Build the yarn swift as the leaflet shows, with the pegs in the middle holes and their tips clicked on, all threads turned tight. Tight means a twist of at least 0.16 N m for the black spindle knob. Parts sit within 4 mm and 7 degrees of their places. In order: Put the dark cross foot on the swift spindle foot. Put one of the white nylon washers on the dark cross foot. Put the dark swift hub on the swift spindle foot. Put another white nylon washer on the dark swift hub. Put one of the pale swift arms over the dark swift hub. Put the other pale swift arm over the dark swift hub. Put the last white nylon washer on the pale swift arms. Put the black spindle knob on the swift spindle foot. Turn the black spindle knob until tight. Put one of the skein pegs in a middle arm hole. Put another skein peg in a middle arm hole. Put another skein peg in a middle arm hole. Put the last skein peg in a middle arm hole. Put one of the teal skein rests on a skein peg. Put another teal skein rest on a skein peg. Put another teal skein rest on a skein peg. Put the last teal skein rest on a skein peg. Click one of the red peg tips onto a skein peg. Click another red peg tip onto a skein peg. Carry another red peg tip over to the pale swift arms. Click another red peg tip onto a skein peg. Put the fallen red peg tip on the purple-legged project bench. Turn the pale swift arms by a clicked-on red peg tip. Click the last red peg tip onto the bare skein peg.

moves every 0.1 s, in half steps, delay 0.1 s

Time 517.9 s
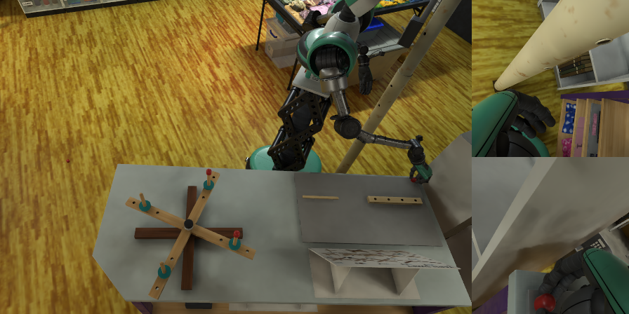C554 R751807449500600500587500451014t515533624i524561625m506562625r490540560l479540554e647745472 L715788586472541413430430489052t515487624i521420625m504419625r488420621l473417610e635735661

R499488498t501512496i499493498r500501498l500501498
R496462495500502500500
R489438488500504500500
R467428462500514500500r499501499l500501499
R442432434500524500500t501515495m500492496
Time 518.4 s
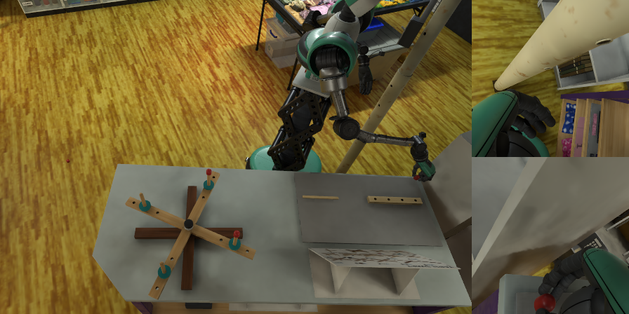C554 R750798447500600500586500449014t515533624i524561625m506562625r491541558l479541552e645744470 L715788586472541413430430489052t515487624i521420625m504419625r488420621l473417610e635735661

R426438416500530500500t502517494i498492497m500491496l500501499
R421442413501532502500t502519494i498491497m500490496r500501499e443484460
R419446411501532502500e447480461
R421444410500532500500r500501499e451478466
R422446411500534500500r500501499e455476470
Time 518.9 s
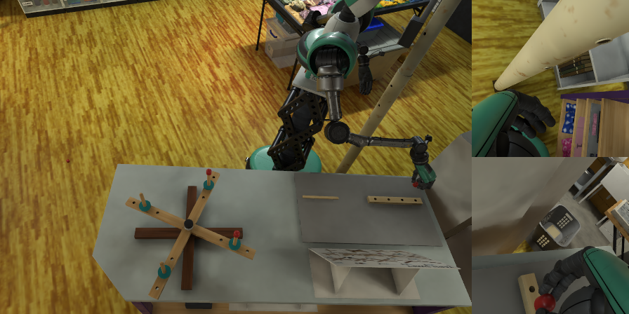C554 R729781423501600500567499426014t516533624i524561625m506562625r490542556l478542551e629740458 L715788586472541413430430489052t515487624i521420625m504419625r488420621l473417610e635735661

R422444411500534500500
R421446413501532502500
R421444413501532502500t501515495i498492497m500491496
R422444411500532503500t501512496i499494498m500493497
R422444411498532501500t501513496i499493498m500492497
